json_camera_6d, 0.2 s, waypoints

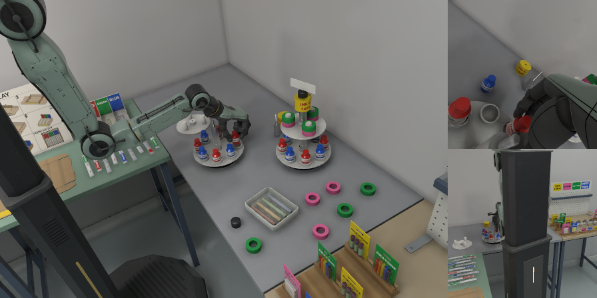R 43 -51 1353, 14 77 62, 86 -40 31, 23, tips 19 33 148, 31 75 150, 9 76 150, -13 52 67. Base. Camera 893, -14 -77 -62
{"arm": {"position": [0.043, -0.051, 1.353], "rotation": [-0.490, -0.490, 0.721, 0.860, -0.405, 0.310], "gripper": 0.023, "thumb": [0.019, 0.033, 0.148], "index": [0.031, 0.075, 0.150], "middle": [0.009, 0.076, 0.150], "ring": [-0.013, 0.052, 0.067]}, "base": [0.000, 0.000, 0.000]}

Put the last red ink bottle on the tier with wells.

{"arm": {"position": [0.043, -0.048, 1.355], "rotation": [-0.490, -0.490, 0.721, 0.860, -0.404, 0.310], "gripper": 0.008, "thumb": [0.022, 0.053, 0.142], "index": [0.029, 0.064, 0.146], "middle": [0.008, 0.066, 0.146], "ring": [-0.013, 0.052, 0.067]}, "base": [0.000, 0.000, 0.000]}
